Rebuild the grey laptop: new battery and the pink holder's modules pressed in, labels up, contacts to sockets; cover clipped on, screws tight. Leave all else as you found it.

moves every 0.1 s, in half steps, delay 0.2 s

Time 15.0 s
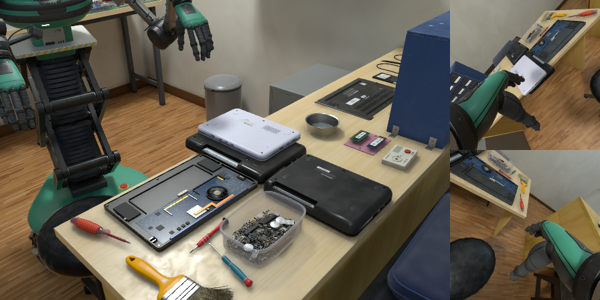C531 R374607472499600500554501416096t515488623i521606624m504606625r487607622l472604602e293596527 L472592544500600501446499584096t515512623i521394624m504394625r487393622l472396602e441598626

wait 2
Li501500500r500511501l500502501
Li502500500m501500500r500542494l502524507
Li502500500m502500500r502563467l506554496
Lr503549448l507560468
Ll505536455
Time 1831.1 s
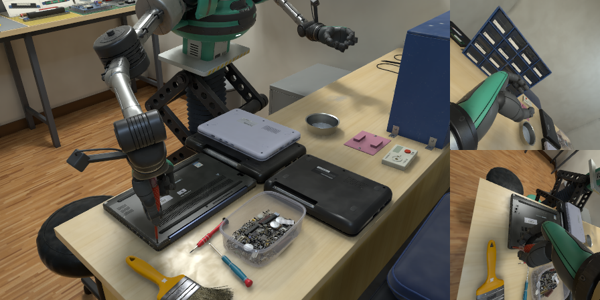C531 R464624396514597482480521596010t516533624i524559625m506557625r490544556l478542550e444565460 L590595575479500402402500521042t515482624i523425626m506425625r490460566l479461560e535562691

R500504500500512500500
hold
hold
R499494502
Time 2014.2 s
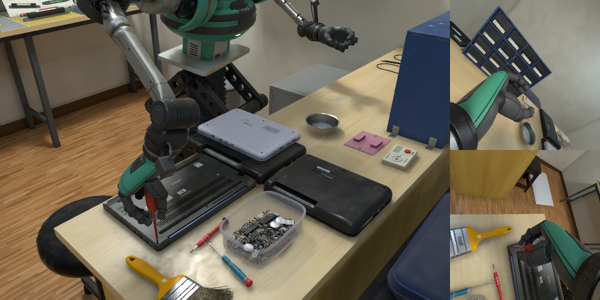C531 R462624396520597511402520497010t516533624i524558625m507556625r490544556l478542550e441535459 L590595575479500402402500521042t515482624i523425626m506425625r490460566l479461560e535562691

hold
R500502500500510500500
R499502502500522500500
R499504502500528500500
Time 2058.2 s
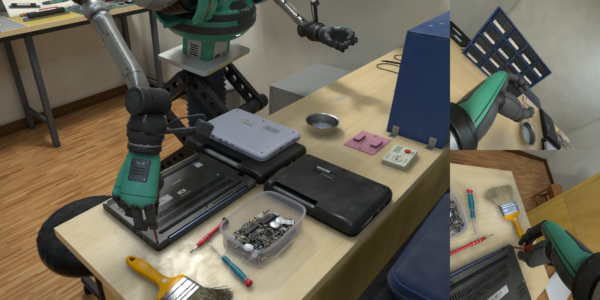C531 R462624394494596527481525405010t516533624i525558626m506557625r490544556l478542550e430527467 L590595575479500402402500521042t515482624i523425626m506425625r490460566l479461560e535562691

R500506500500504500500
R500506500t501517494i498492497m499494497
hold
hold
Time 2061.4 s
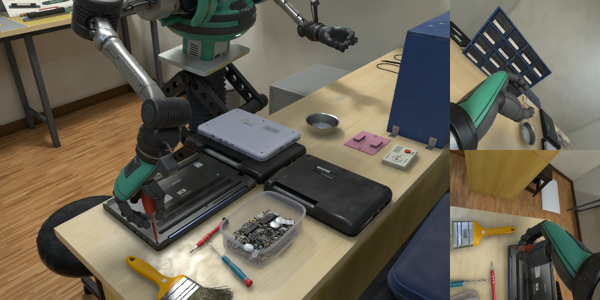C531 R462624395523596515404525485010t515532624i525558625m505556625r490544556l478542550e434544462 L590594575479500402402500521042t515482624i523425626m506425625r490460566l479461560e535562691

hold
R502504501
R500502503
hold
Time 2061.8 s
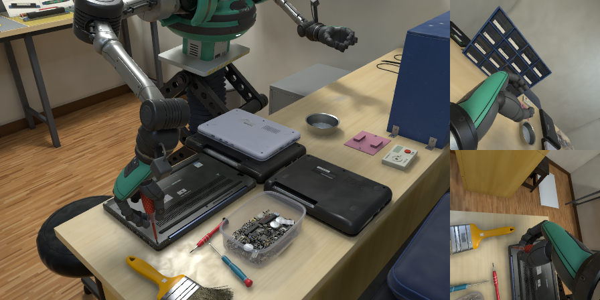C531 R462625395524596514404526490010t516533624i523559625m505556625r490544556l478542550e434546462 L590595575479500402402500521042t515482624i523425626m506425625r490460566l479461560e535562691

R502502501
hold
Rt501517495i499490497
hold
R502502501
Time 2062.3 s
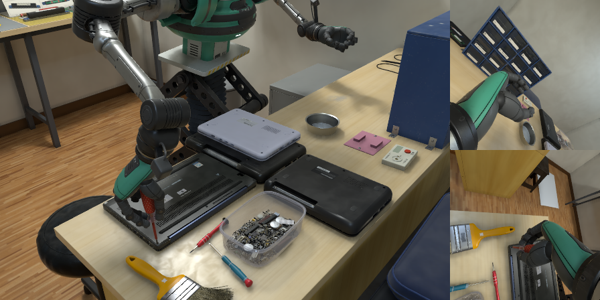C531 R462624395524596514404526490010t517533624i523559625m505556625r490544556l478542550e434545462 L590594575479500402402500521042t515482624i523425626m506425625r490460566l479461560e535562691

hold
R502502501
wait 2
R502498501
hold
R502498501t500517494
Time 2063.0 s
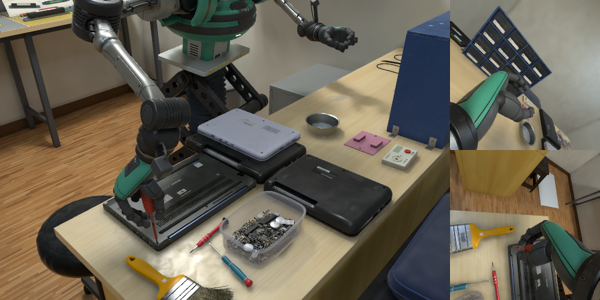C531 R462624395524596514404526490010t517533624i525558626m505556625r490544556l478542550e434545462 L590594575479500402402500521042t515482624i523425626m506425625r490460566l479461560e535562691

hold
hold
R499500502
R500502500
hold
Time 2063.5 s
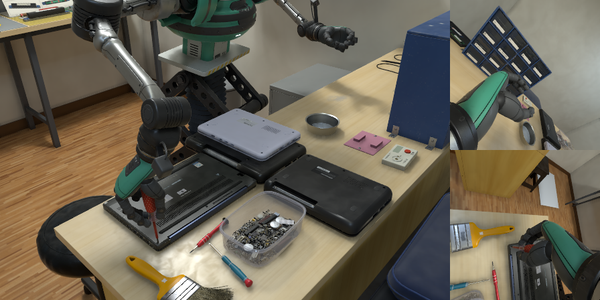C531 R462624396524596515404526490010t516533624i525558626m505556625r490544556l478542550e434545462 L590594575479500402402500521042t515482624i523425626m506425625r490460566l479461560e535562691

R500500500
hold
hold
hold
R498500499
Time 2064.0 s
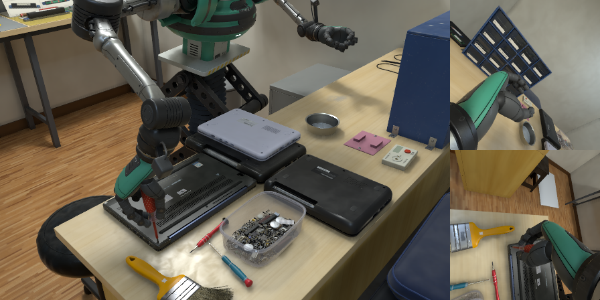C531 R462624396524596515404526490010t516533624i525558626m505556625r490544556l478542550e434544462 L590594575479500402402500521042t515482624i523425626m506425625r490460566l479461560e535562691

hold
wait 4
R500500497
hold
R500500500
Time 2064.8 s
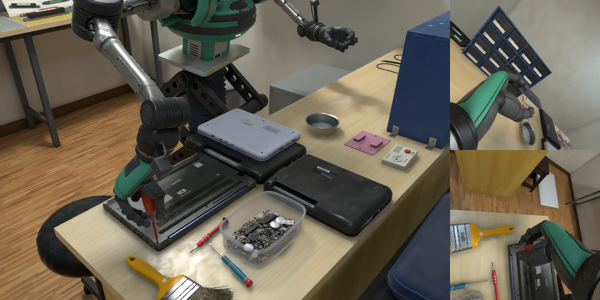C531 R462624396524596515404526490010t516533624i525558626m505556625r490544556l478542550e434545462 L590594575479500402402500521042t515482624i523425626m506425625r490460566l479461560e535562691

hold
hold
R500492500
R500486500500494500500
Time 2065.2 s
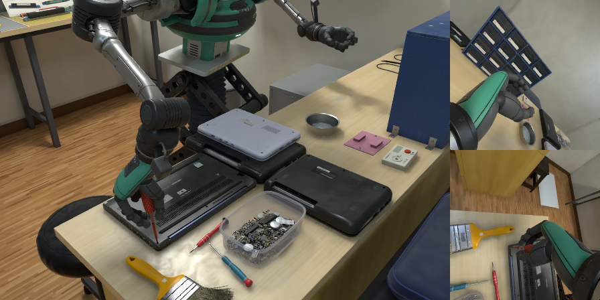C531 R462624395524596515404526490010t516533624i525558626m505556625r490544556l478542550e434545462 L590594575479500402402500521042t515482624i523425626m506425625r490460566l479461560e535562691

R501486498499460502500t499517495i497490496
R503494497499426502500
R504498498499408502500
R504500498498404499500
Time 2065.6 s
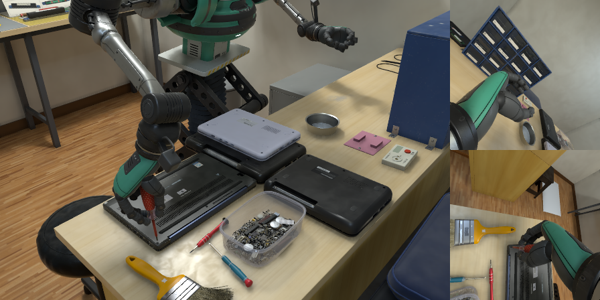C531 R462622395521596519408525472010t516532624i524558625m505556625r490544556l478542550e433541462 L590594575479500402402500521042t515482624i523425626m506425625r490460566l479461560e535562691

R505498497498404499500
R505498497498406499500
R504500498498406499500
R504500501498404499500
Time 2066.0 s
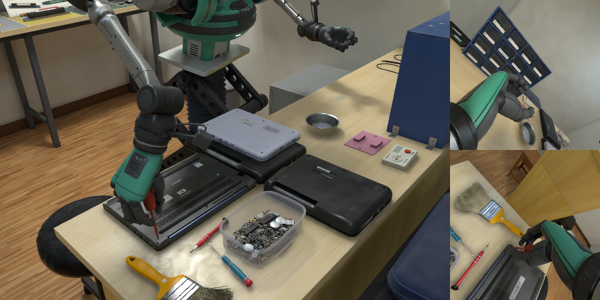C531 R462622395504596528448525419010t515532624i524558625m505556625r490544556l478542550e432530465 L590594575479500402402500521042t515482624i523425626m506425625r490460566l479461560e535562691

R504500501497404497500
R503500500497412497500
R501500498497444497500
R501498498498478499500
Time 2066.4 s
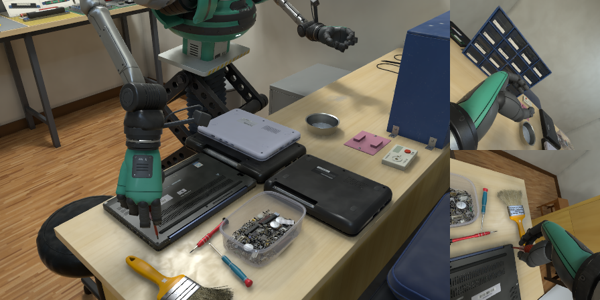C531 R462623395486596524512525404010t515532624i524558625m505556625r490544556l478542550e429525468 L590594575478500402402500522042t515482624i523425626m506425625r490460566l479461560e535562691

R500498500
hold
R500498500500500500500
R500498500500490500500
R502500501500478500500
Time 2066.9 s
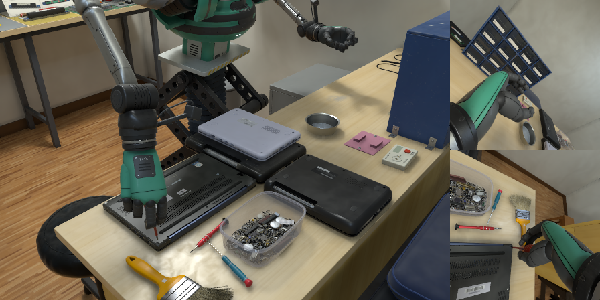C531 R463623394483596520528525407010t515532624i524558625m505556625r490544556l478542550e428525469 L590595575478500402402500522042t515482624i523425626m506425625r490460566l479461560e535562691

R502500501500474500500
R502498501500474500500
R502498501500484500500
hold
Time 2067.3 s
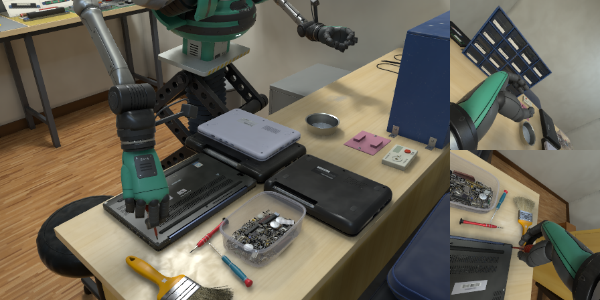C531 R463623394480596518540525412010t515532624i524558625m505556625r490544556l478542550e427526470 L590594575478500402402500522042t515482624i523425626m506425625r490460566l479461560e535562691

hold
hold
R501504498
R500508497
R500506497
